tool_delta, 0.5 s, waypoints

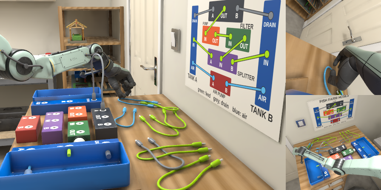R -70 357 1332, 46 88 -15, 37 -4 93, 6, tips 22 38 129, 24 75 131, 8 53 89, -13 48 80. Base. Camera 371, 0 25 97, 100 0 0

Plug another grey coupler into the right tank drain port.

R446468471511518514499t500500500i500500500m500499500r500500500 B500500500
